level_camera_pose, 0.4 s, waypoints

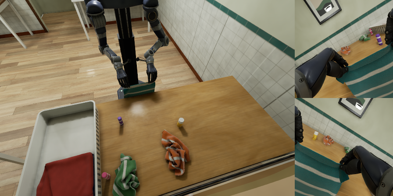R -164 790 709, 30 84 -45, 22 -52 -82, 0, tips 16 39 125, 21 53 126, 4 51 125, -12 46 122, -27 49 109. L 10 789 755, -3 84 -54, -22 52 82, 0, tips 16 -37 124, 22 -53 126, 4 -50 125, -12 -47 122, -28 -49 109. Base. Camera 1733, -1 80 59, 100 1 0
R459697427530584455522448418000t500500500i500500500m500500500r500500500l500500500 L502697439497584446478552582000t500500500i500500500m500500500r500500500l500500500 B500500500

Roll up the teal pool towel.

R462711415531583453522446419000t504532484i499480491m501492496r500501500 L506711427498583444478554581000t503470486i498520491m501508495r500499500l500499500
